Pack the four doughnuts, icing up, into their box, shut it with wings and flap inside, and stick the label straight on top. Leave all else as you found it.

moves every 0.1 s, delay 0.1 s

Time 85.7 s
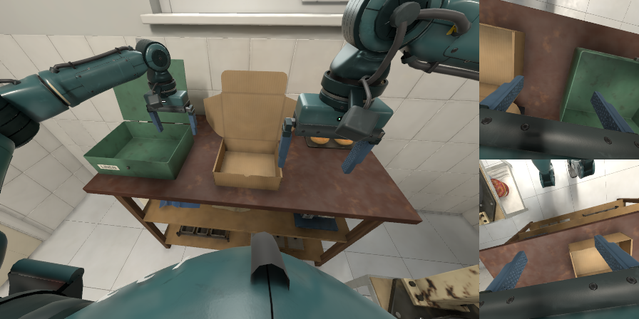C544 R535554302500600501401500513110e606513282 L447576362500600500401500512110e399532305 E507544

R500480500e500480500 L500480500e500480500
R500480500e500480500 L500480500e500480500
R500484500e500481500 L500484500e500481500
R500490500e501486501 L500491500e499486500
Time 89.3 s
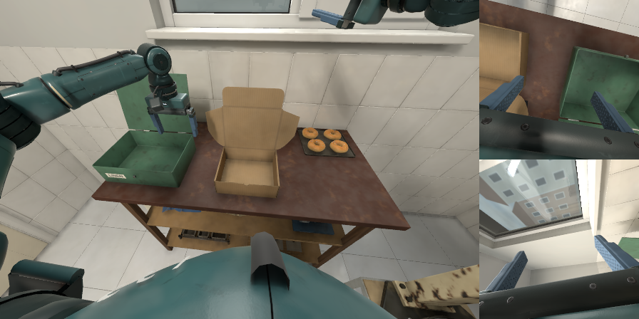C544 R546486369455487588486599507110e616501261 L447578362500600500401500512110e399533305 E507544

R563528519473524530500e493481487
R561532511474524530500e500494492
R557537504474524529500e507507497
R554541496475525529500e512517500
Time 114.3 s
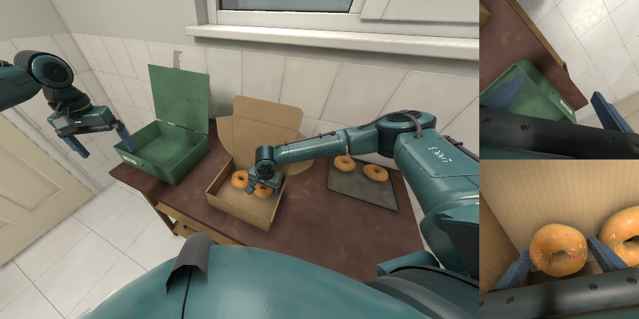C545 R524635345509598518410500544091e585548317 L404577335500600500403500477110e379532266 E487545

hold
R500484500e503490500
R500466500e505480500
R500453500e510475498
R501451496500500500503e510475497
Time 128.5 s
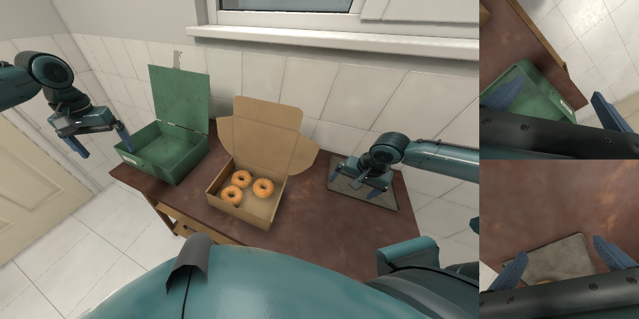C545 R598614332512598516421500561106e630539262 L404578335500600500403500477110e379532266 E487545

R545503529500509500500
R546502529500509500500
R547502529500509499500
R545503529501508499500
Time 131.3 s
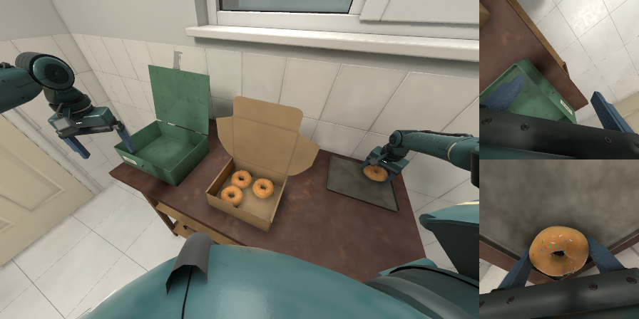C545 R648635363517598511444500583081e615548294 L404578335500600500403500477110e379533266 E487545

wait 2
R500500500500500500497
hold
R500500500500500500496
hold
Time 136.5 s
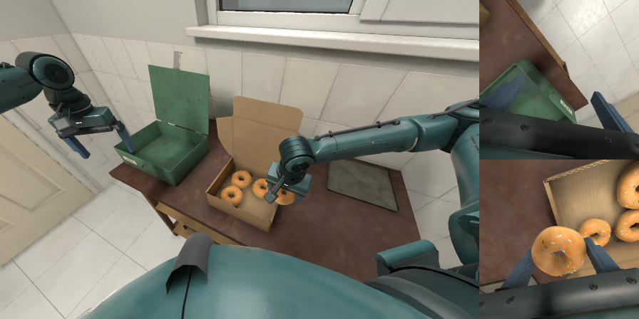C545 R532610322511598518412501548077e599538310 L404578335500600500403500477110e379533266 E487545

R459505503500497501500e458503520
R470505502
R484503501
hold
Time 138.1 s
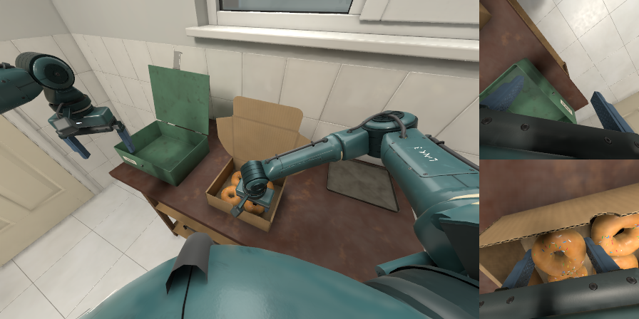C545 R514632324509598519410500544077e578550320 L404578335500600500403500477110e379533266 E487545

R500507500
hold
hold
hold
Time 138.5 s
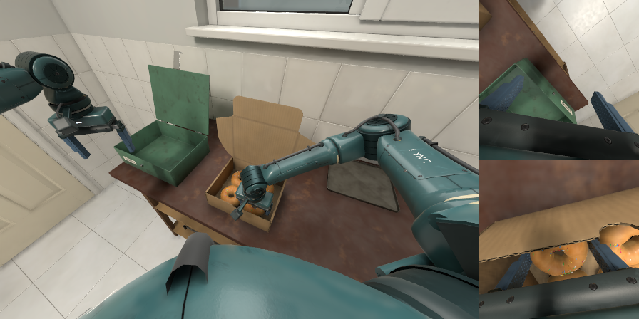C545 R514635325509598519410500544093e577552319 L404578335500600500403500477110e379533266 E487545

hold
R500486500
R500470500
R500458500
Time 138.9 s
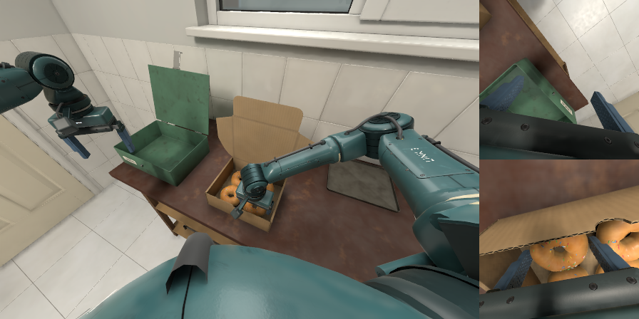C545 R514629324509598519410500544093e579549319 L404578335500600500403500477110e379533266 E487545

R500455500500499500496e508476500
R500463501500494500500e505476500
R499474501499488500495e506483499 Le500498500
R499483500499485500500e508488498
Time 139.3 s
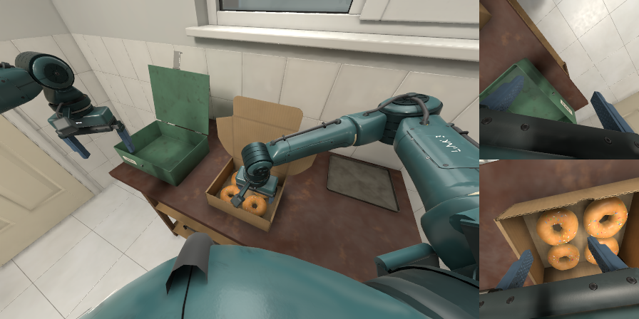C545 R513613324507598519407500536085e582539319 L404578335500600500403500477110e379533266 E487545

R499486500499483500496
R499488500499483500500
R499487500499483500496
R499487500499482500500
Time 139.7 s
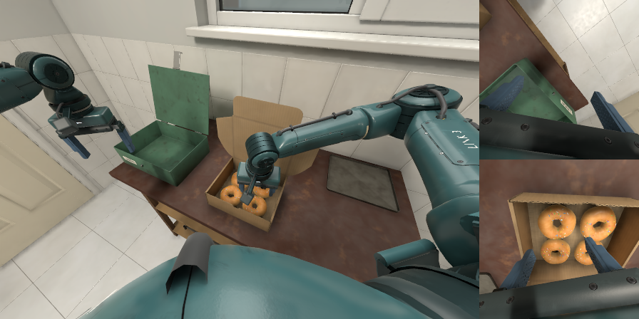C545 R513608325503598519401500515077e584537318 L404578335500600500403500477110e379533266 E487545

R499487500499482500495
R499487500499483500500
R499488500499484500500
R499490500499486500500
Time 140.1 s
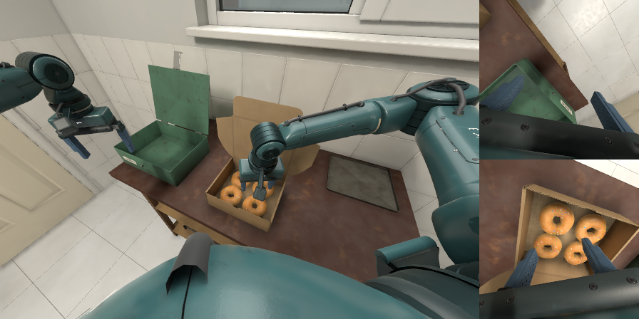C545 R513602324498598518401500486072e588533317 L404578335500600500403500477110e379533266 E487545

R500493500500490500500
R500496500500495500500
R500499500500498500497
R500500500500500500497
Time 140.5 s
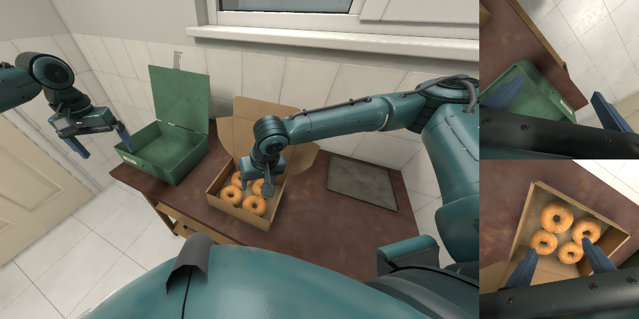C545 R512600324496598517403500476071e589532316 L404578335500600500403500477110e379533266 E487545

hold
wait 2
B500501498
B500505490
B500511479
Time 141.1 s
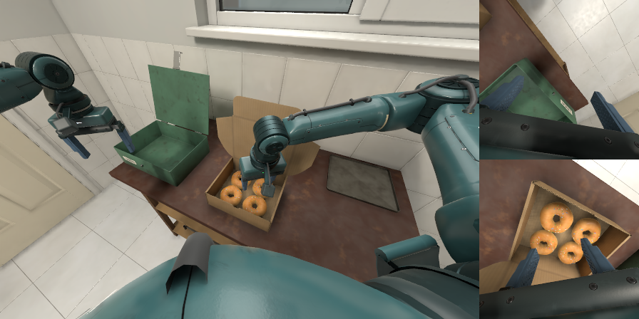C545 R513600324496598517403500476069e589532315 L404578335500600500403500477110e379533267 E487545

B500516469
B500521459
B501526450
B501530442
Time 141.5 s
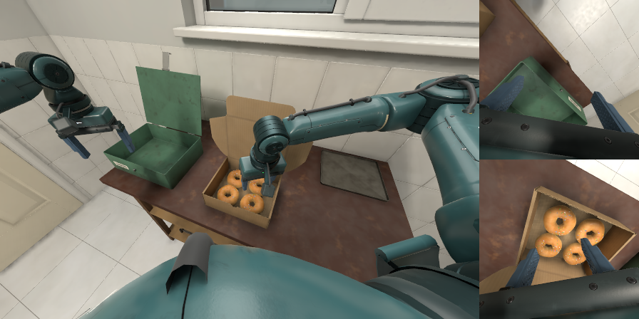C545 R512600324496598517403500476069e589532314 L404578335500600500403500477110e378533268 E487545

B501533437
B501535432
B502536429
B502536429
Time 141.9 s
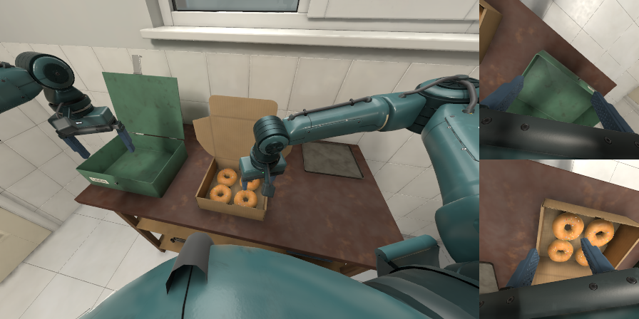C545 R513600324496598517403500476069e589532313 L404578335500600500403500477110e378533269 E487545

B502536430
B502535432
B502533435
B501530441
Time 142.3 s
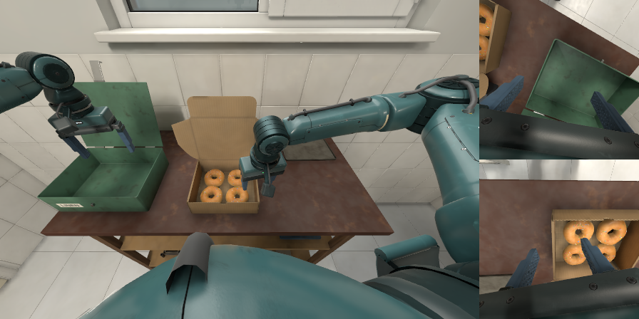C545 R513600324496598517403500476069e589532314 L404578335500600500403500477110e378533269 E487545

B501526449
B500522458
B500517467
B500511477
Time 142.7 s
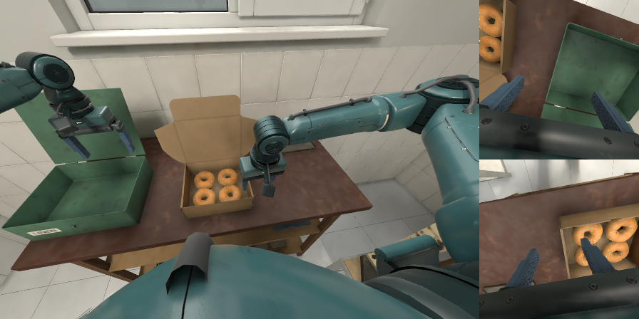C545 R513600324496598517403500476069e589532316 L404578335500600500403500477110e379533266 E487545

B500506489
hold
hold
hold
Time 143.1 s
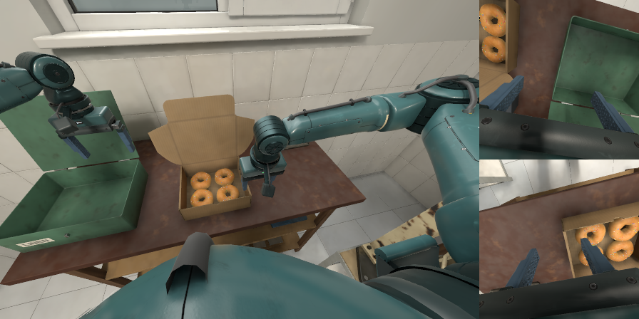C545 R513600324496598517403500476069e589532316 L404578335500600500403500477110e379533266 E487545

hold
R502497508500495500500 L503495503501505500500
R504494515499489500500 L506489507502511501500
R506492521499485500500 L510485510502516501500
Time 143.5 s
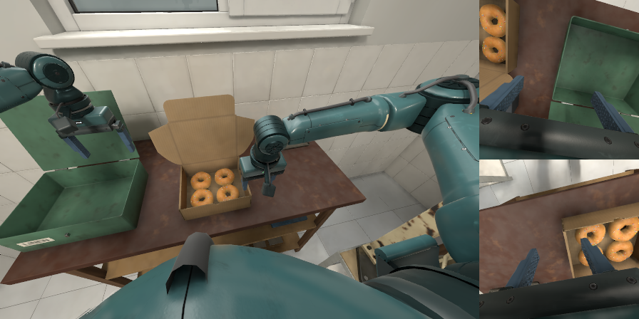C545 R513600325496598517403500474069e589532316 L405577336500600500402500480110e379532266 E487545

R507491524499482500479 L512484511502518500460
R508490526499481500500 L512484511502518500460
R508490526499481500476 L512484511502519500460
R507490525500481500500 L512484511502519500460
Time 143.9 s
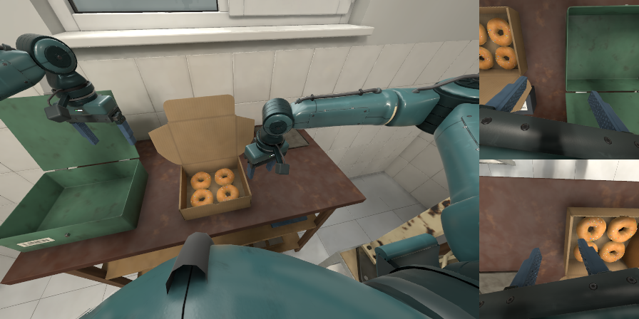C545 R516595337492599513415500448051e594531313 L410570341500600504400500508091e383529271 E487545

R507490525500481500500 L513485512502519500460
R508490526500482499500 L514486513501518500462
R509490527500482499500 L514487513501518500500
R509491526500481500500e499496500 L515487514501519499500
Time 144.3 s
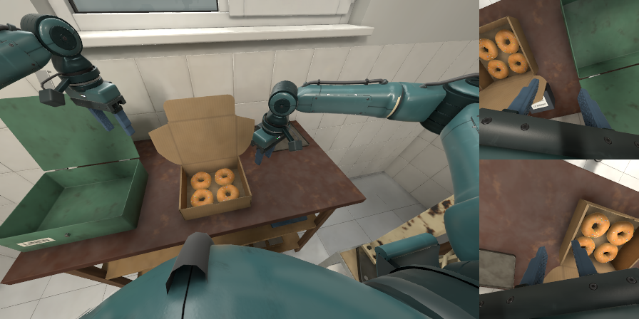C545 R519591346489599511430500429040e595531313 L415564345502600506405500532059e387527275 E487545

R510491526500481500500 L514488514501519499500
R510491527500481500500 L514490513501519500500e515491511
R510491528500481500500 L512493512501519500500
R510491527500481499500 L510497511501519499500
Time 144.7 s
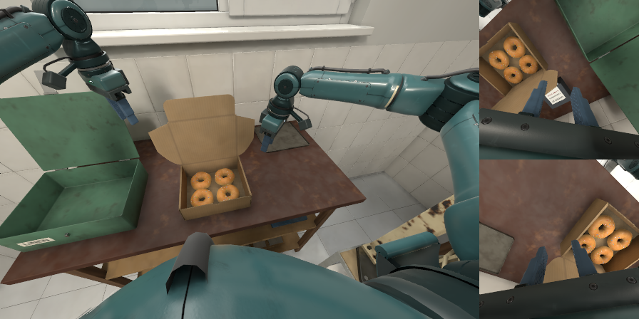C545 R523587357487599507452500412040e594530313 L421559351504600506418500557039e393524280 E487545

R508491527500481499500 L506502510501518499500
R505491525500481500500 L503508508501518499500
R501491523500481500500 L501512506501519499500
R497490521501481499500 L499516504501519499500
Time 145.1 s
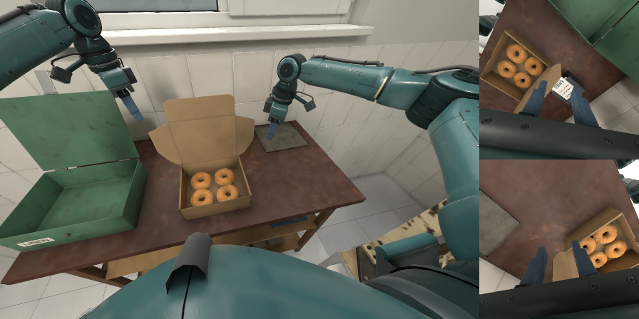C545 R527583370486599502481499402040e587530317 L424560355508600505440500580039e398525284 E487545

R492490518501482499500 L496520503501519499500
R487489514501482499500 L494523502501519499500
R484489512500482499500e474493507 L493525501500518499500
R484490509501485499500 L493522500500515500500
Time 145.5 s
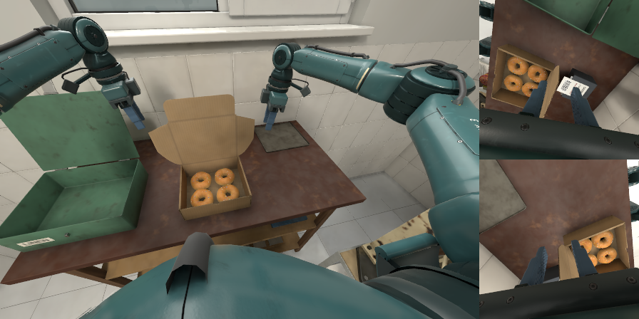C545 R524579376487599499505500400040e580529320 L423568357510599504462500592039e397529284 E487545

R486492506501489500500 L494518500501511500500
R491495503501494500500 L497510499501506500500
hold
L500500500
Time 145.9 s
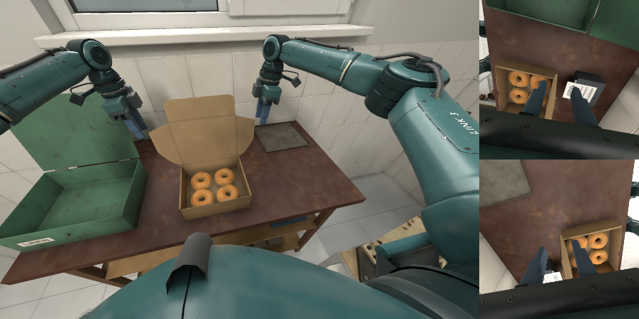C545 R518575379488599498523501403040e572527322 L420575356511599503478499598039e396533283 E487545

hold
R499501500 L501501501
R490504498 L510503501
R480506495 L519505502
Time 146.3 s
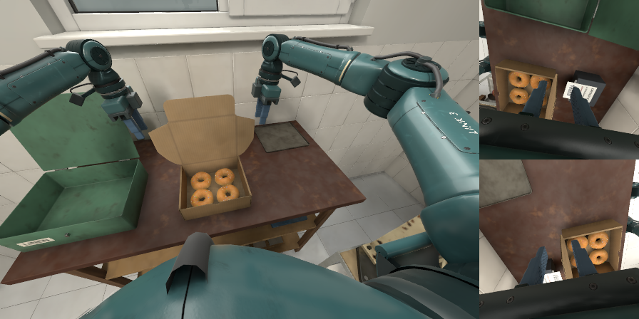C545 R518575379488599498522501403040e572527322 L420575357511599503478499597039e396533283 E487545

R476507494 L523506503e508500505
R478506495 L521506503e508499505
R486505497 L513504502
hold
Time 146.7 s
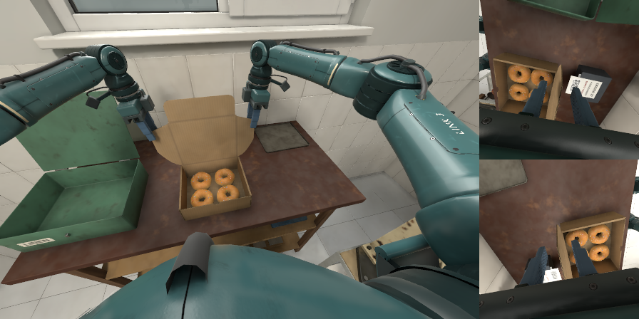C545 R508579377488599498522501403040e566529323 L430578358511599503478499597039e400534286 E487545

hold
R500499500500500500460 L499499500500500499460
hold
L500500500500500500500
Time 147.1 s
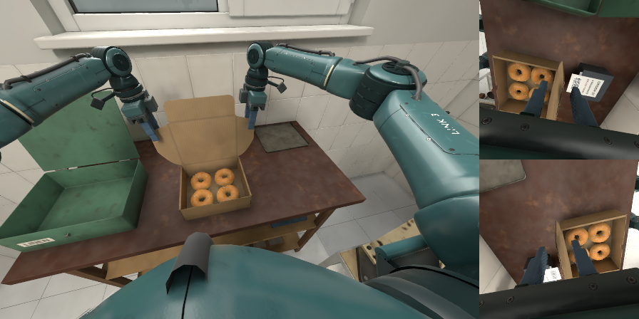C545 R508579377488599498522501402040e566529323 L430579358512599503478499597033e400534286 E487545

hold
hold
hold
hold
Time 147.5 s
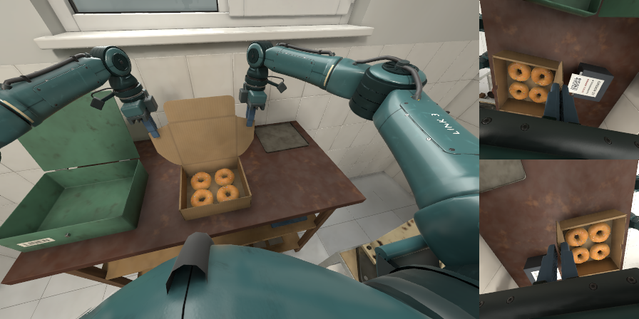C545 R508579377488599498522501403002e566529323 L430579358512599503478500597001e400534286 E487545

hold
hold
hold
R501500498500505500500 L500500498500496500500
R501500495500510500500 L501500495501491500500
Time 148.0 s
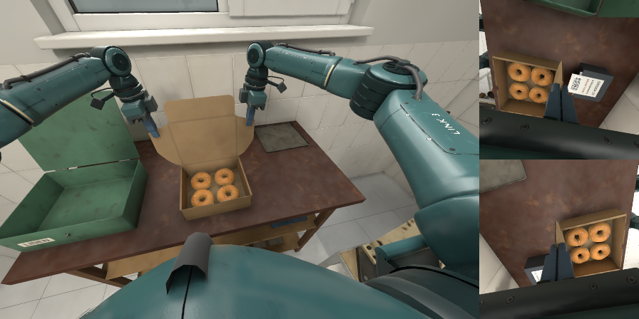C545 R508579377488599499522501402001e566529323 L430579358512599503477500597001e400534286 E487545

R502500493500514501500 L502500493501486500500
R502500491501517501500 L503500491502483500500
R501501490501518501500 L504501491502482500500
R501501489501518501500e513494496 L504501490502482500500
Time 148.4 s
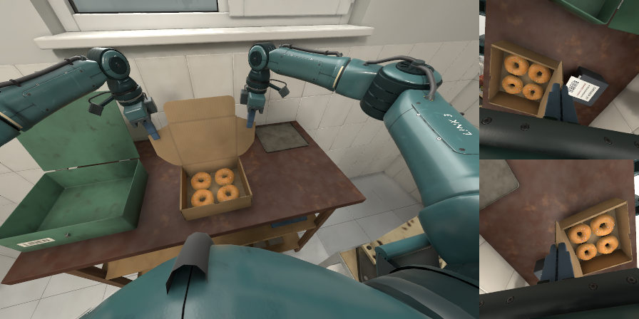C545 R508579373487599504497504400001e572528322 L431579354510599508454497589001e395535283 E487545

R500501489501518501500 L505501490503482499500
R500501489502518502500 L505501490503482499500e490499492
R499501488502519502500 L506501491503482499500e491498492
R499502488502519502500 L506502491504481499500e492499493
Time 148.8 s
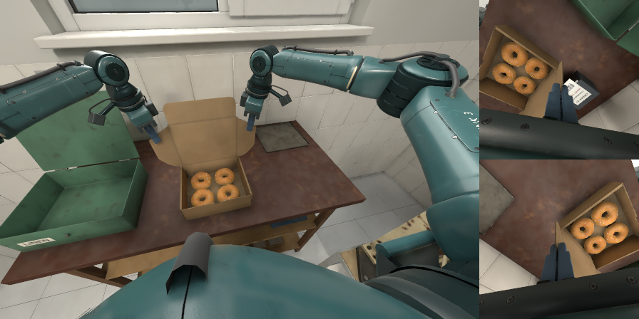C545 R508579369486599510474507404001e577526320 L433579351508599514435494576001e391535280 E487545

R498502488502518502500 L507502490504482499500
R498502488502518502500 L507502491504482499500
R497502488502518503500 L507503491504482498500
R497503488502518503500 L508503491504482498500
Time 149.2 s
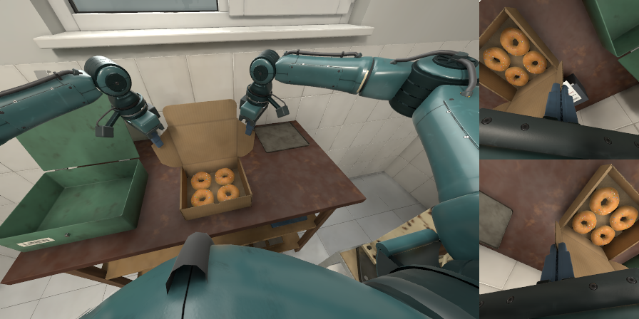C545 R507580364487597519448509415001e581525319 L436579347504598522417491555001e388535277 E487545

R497503489503518503500 L508503491505482498500
R496503489503517503500 L508503491505483498500
R496503488503517504500 L509504492505483497500
R496504488503517504500 L509504492506483497500
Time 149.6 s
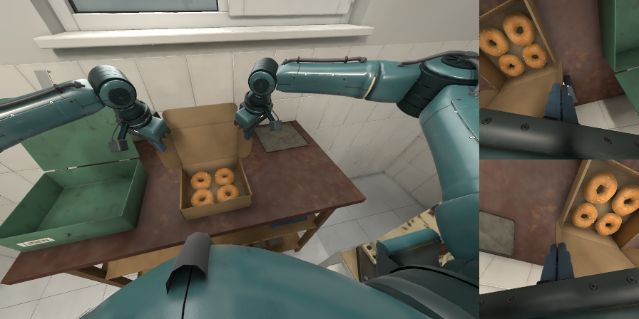C545 R506581359487595529426510434001e584525317 L439581342499595530404490527001e386536275 E487545

R495504488504517505500e501497499 L509505491507483497500e497500499
R495505488504517505500e499497500 L509505491507484497500
R495505488504516506500 L510506491507484496500
R496507488505515506500 L510507491508485496500
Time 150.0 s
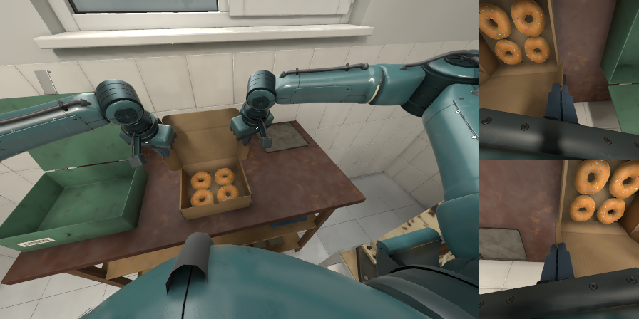C545 R504583355488592538412508453001e584524317 L442583339494592538400492505001e385537274 E487545

R496508487506515507500 L510508490509486497500
R496509487507515507500 L510509490510486497500
R497510486508513507500 L509511489512487496500
R497512486510511508500 L509513488513489497500
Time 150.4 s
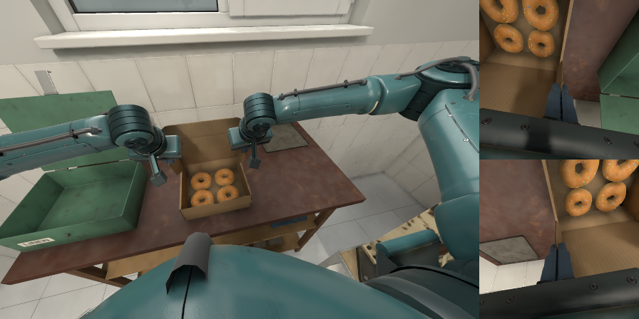C545 R503586349488586550403502474001e584526318 L446586335489586549402497482001e386540275 E487545

R498515485512509508500e495512503 L508515487515491498500
R499517485513507507500 L508517486516493499500
R501519485515504506500 L506519486516497500500e502519498
R502520485516501505500 L505521486517500502500e504519498
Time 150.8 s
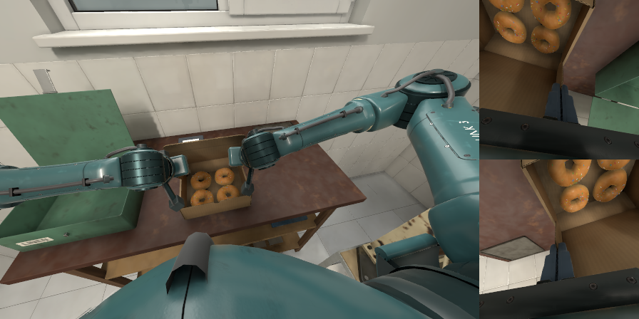C545 R503593342486570570401494486001e581534319 L450593329482571569405506469001e387549274 E487545

R502522486517500504500 L504522487517501504500
R502522488516499503500 L503522488516501504500
R501519491513499502500 L503519491514502503500
R501514494509499501525 L502514494510502503525
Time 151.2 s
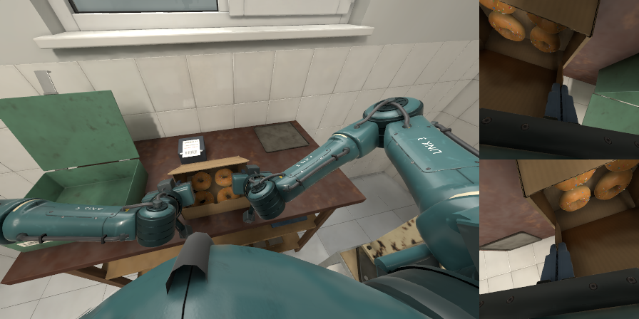C545 R504602338482551584402492484001e576546321 L451602324479551583404508472001e389559273 E487545

R500508497505499500500 L501507497
hold
L500501500
hold
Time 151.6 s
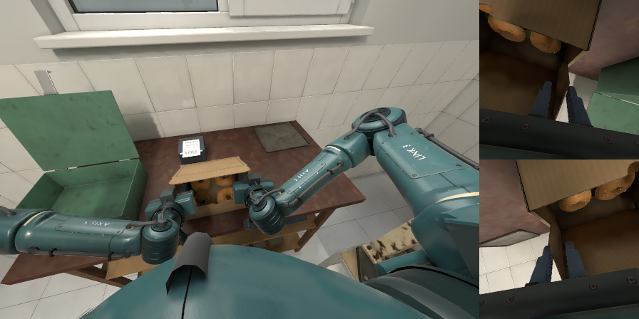C545 R504605337481547587402492483026e575549321 L451604323480547586404507473026e389561273 E487545

hold
hold
hold
R504498488500499498500e498499501 L502497487500501502500
R508496477500497497500e500500500 L501495475499502503500
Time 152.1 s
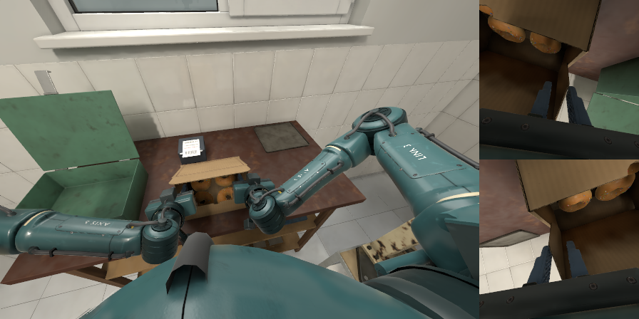C545 R504604336482547586402493483026e575548321 L451604323480547586404507473026e389561273 E487545

R510496478497496500500e510497497 L491496476494503501500
R512499487493497505504e524493493 L477498485489503499500
R512501497489497509500 L467499493485502496500
R512502502487497511506 L462498499482502495511e464464457
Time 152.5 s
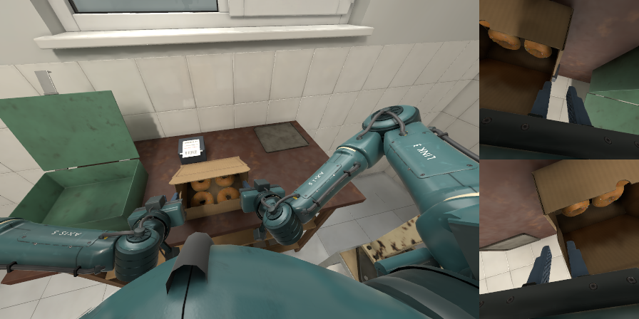C545 R509604329474553580403486478030e584545318 L443603314484559579403504477026e379554263 E487545

R512502503486497512500e550490474 L466496509481502494500e472464462
R512502503486496512503e551494468 L472493520482502493526e485468475
R512501503486496512500e547494465 L481490533482502493500
R512500503486496512500e540491465 L488487543481501493532
